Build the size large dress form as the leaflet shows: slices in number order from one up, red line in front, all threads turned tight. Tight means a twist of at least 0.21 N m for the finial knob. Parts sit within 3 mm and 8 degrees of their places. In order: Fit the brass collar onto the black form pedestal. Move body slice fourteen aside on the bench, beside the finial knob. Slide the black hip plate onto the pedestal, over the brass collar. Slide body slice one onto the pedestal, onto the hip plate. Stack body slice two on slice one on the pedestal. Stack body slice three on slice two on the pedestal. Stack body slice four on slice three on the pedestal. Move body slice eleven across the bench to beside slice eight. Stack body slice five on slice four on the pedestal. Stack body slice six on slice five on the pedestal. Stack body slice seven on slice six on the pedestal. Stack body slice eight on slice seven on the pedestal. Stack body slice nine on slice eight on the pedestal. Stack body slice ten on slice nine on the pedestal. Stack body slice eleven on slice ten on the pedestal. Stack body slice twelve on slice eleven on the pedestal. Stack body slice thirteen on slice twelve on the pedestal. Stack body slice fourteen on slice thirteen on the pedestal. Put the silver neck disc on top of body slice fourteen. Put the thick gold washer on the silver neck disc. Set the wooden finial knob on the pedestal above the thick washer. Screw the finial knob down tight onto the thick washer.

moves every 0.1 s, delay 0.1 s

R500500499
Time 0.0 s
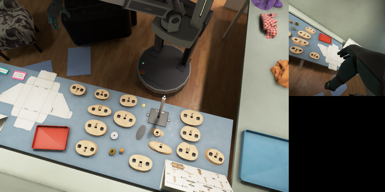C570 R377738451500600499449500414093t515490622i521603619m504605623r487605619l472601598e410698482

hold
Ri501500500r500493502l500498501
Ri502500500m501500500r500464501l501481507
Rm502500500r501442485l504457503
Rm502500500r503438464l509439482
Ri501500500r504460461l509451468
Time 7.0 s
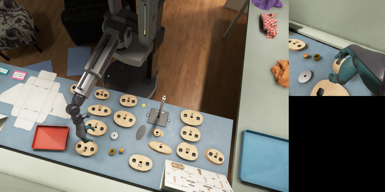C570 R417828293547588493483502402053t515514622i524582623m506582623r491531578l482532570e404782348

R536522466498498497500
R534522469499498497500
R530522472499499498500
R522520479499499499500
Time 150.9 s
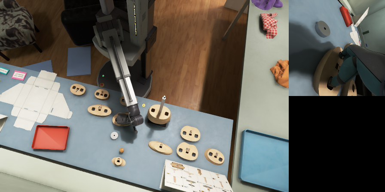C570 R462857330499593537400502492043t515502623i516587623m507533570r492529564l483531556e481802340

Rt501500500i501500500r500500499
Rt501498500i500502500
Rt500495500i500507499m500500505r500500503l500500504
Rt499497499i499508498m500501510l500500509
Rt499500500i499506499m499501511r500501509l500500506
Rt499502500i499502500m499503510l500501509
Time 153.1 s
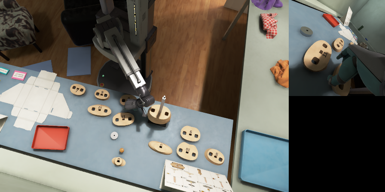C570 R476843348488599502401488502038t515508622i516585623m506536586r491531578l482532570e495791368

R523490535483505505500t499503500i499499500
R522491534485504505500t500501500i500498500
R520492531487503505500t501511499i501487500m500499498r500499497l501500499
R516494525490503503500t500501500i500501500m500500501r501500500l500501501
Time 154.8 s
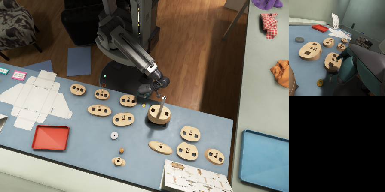C570 R497837367477593471403480515034t515512622i515583623m506536587r491531579l481533571e517791396

B488530500
B487534500
B486538500
B484540500
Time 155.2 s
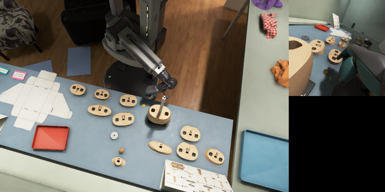C570 R510837365477593472403480515034t515512622i515583623m506536587r491531579l481533571e530791394

B483543500
B482546500
B482548500
B481549500
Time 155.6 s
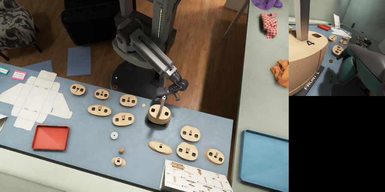C570 R529837362477593472403480515034t515512622i515583623m506536587r491531579l481533571e550791391

B481550500
B481550500
B480551500
B479553500
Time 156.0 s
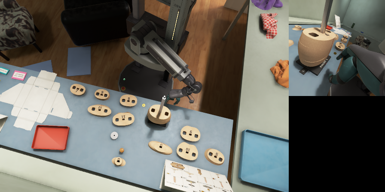C570 R552837358477593472403480515034t515512622i515583623m506536587r491531579l481533571e572791387

B480551500
B481551500
B481550500
B482548500
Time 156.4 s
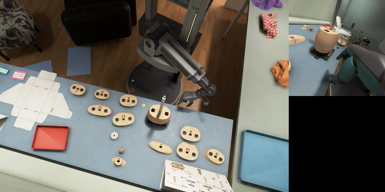C570 R576837354477593472403480515034t515512622i515583623m506536587r491531579l481533571e596790383

B482547500
B483545500
B483542500
B485538500
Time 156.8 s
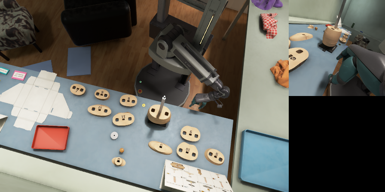C570 R597837350477593472403480515034t515512622i515583623m506536587r491531579l481533571e617790380

B486536500
B488533500
B489529500
B490525500
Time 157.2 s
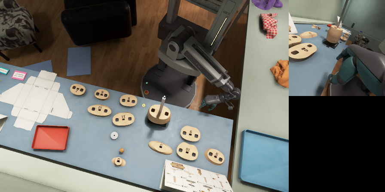C570 R613837347477593472403480515034t515512622i515583623m506536587r491531579l481533571e633790377

B491522500
B493517500
B495513500
B497509500
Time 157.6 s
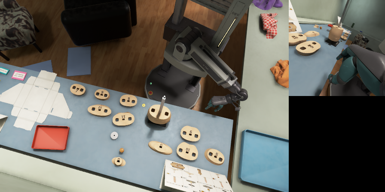C570 R624837346477593472403480515034t515512622i515583623m506536587r491531579l481533571e643790375

hold
hold
hold
hold
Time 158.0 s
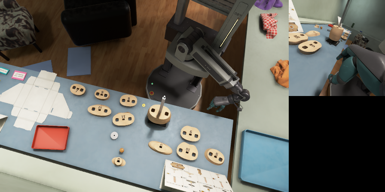C570 R626837345477593472403480515034t515512622i515583623m506536587r491531579l481533571e646790375

hold
hold
hold
R499501491
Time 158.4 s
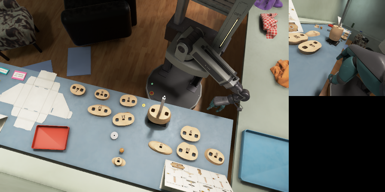C570 R626837345477593472403480515034t515512622i515583623m506536587r491531579l481533571e646791375

R500502481499501499500
R501502467498503499500
R502503456497505498500
R502505449495506498500
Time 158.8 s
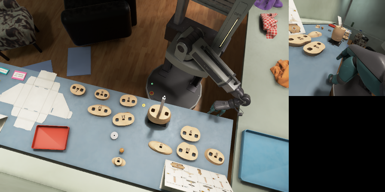C570 R626838335477593471404482519034t515512622i515583623m506536587r491531579l481533571e647791368

R502506446494506498500
R502507445494506497500
R502508445493507497500
R502508444493508497500
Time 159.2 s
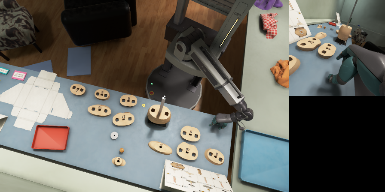C570 R628841312477591466405487529034t515512622i515583623m506536587r491531579l481533571e650794346

R503507444493508497500
R503505445493508497500
R503503446493508497500
R503503449494507497500
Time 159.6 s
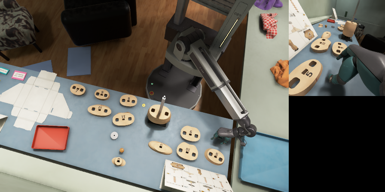C570 R630844288476589461410494542034t515512622i515583623m506536587r491531579l481533571e653797322

R502504454494506497500
R501507466496504498500
R500508478497502499500
R499506489
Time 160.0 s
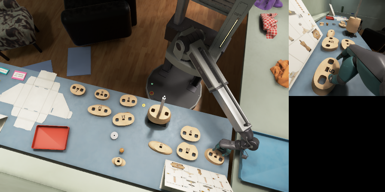C570 R631847271475587458413499550034t515512622i515583623m506536587r491531579l481533571e655799303

R499503496499500499500
hold
hold
hold
hold
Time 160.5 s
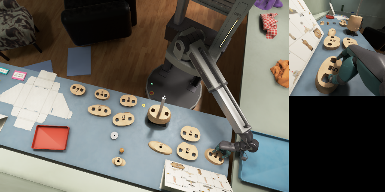C570 R631848269475587456413500550034t515512622i515583623m506536587r491531579l481533571e656800300

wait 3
R498505499
R496511498500499500500
R494514496
R494515494500498500500
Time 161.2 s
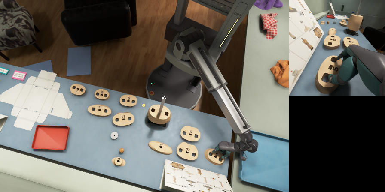C570 R631850268475587456413500550034t515512622i515583623m506536587r491531579l481533571e655802300

R495513494
R496511495t499503500
R496509495t500507500i500497500
R497508496t500510500i500493500
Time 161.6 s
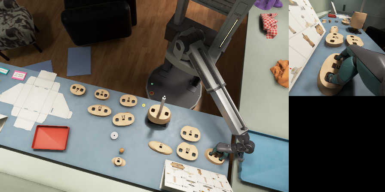C570 R629856266476586456412500548033t515512622i515583623m506536587r491531579l481533571e654808299

R498505498t500510500i500490500
Rt499497500i500490500r500500499
Rt499502499i500497500l501500500
Rt500516496i502486498m500498497r500499496l501499497
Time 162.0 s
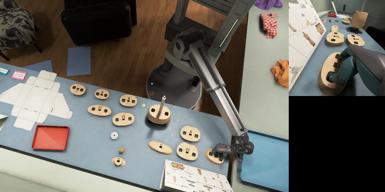C570 R628857265476587456412500548026t516516623i515576623m506537587r491531579l481533571e653809298

Rt501529492i503475495m500498496r500499496l502499496
Rt502531490i504472493m500498496r500499496
Rt502534489i504469492m500498496r501499496l502500496
Rm500498496r501499496l501499496
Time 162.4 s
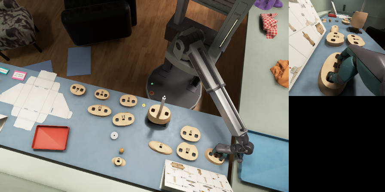C570 R628858265476587457412500548023t516517622i516574623m506535583r491530576l483532567e653809297

R499502499m500499496r501499496
R499496499m500499496r500499496l501499496
R499488499m501499496r500499496l501500496
R498475500t502530491i502472493m501499496r500499496l501500496
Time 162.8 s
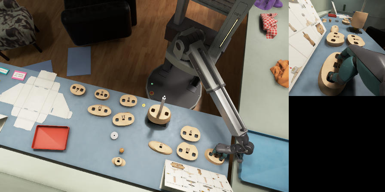C570 R628856265476587456412500548021t515517622i517574623m506533578r492530572l484531562e653808297

R495464503t502520495i500481497m500499496r500499496l500500497
R487457508500498500500t502515497i500486498m500499496r500499496l500500498
R479454514501497500500t503517496i502484498m500500496r500500496l500500498
R474454518501497500500t503520495i503480497r500500496
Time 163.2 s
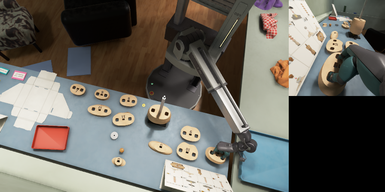C570 R625841267477587456411500546022t515517622i515575623m507532573r492528568l484531558e651796300

R473454519501497500500t502524494i503477496m500501498
R473455519501496500500t502527492i503473494m500501498r500500497
R473455518501496500500t502529491i503470493
R474455517501496500500t503532489i504467491
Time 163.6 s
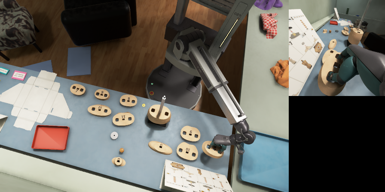C570 R614821276481588456409500541022t516517622i516575623m507533570r492528565l484531556e639778310

R474453517501496500500r500501497
R474453517501496500500
R474454517501497500500
R474455517501497500500
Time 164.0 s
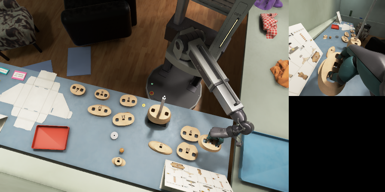C570 R603801283484588456406501535021t516518622i517575623m507533570r492529564l484531556e628761320

R474456517501497500500
R475460516501497500500
R479467514
R484475510500499501500
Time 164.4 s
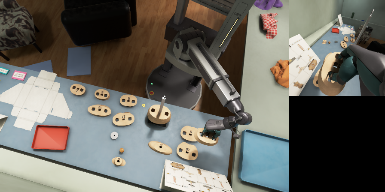C570 R593783290487589457405501531021t516518622i517575623m507533570r492529564l484531556e618745329

R489483506
R494492503
hold
hold
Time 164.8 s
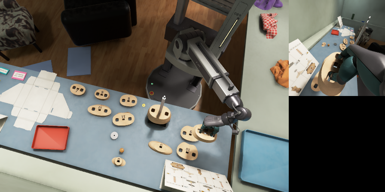C570 R590777293486589457405500530021t516518622i517575623m507533570r492529564l484531556e614739333

hold
B499498500
B496491500
R498499500t504532490 B491480500
B487470500
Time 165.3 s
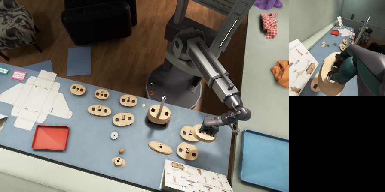C570 R589777294486589457405500530021t516518622i517574623m507533570r492529564l484531556e613739334

R497498502500500499500 B483461500
B480454500
B477449501
B476446501
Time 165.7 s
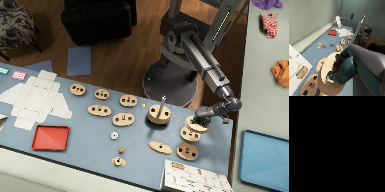C570 R578777308487589457405500530021t517517622i517574623m507533570r492529564l484531556e603739348

B475444500
B476445500
B477446500
B479451501
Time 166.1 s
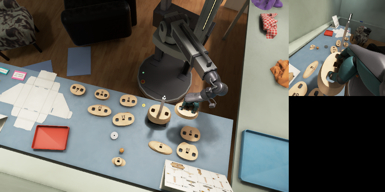C570 R564776329487589457405500530021t517517622i517574623m507533570r492529564l484531556e588739369

B482460501
B485468500
B490478500
B495488500
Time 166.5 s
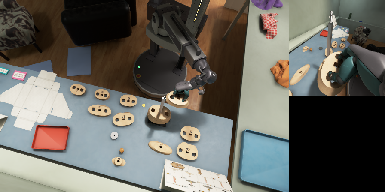C570 R552776345487589457405501530021t517517622i517574623m507533570r492529564l484531556e577739384

hold
hold
hold
hold
